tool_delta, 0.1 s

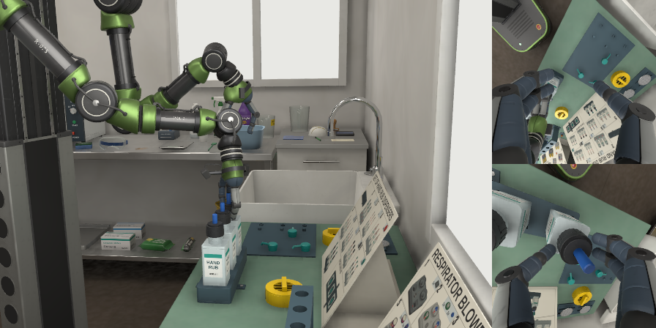R -53 421 1429, -9 95 28, -29 -30 91, 50, tips 0 -34 146, 12 32 146, -12 33 146. L -26 233 1631, 0 100 0, 94 0 34, 54, tips 0 36 145, 12 -35 146, -12 -35 146. Base. Camera 592, 0 20 98, 100 2 0

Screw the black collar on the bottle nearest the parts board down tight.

R499500501501520435500t500499500i500500500m500500500 L500500500500500500501t500500500i500500500m500499500 B500500500
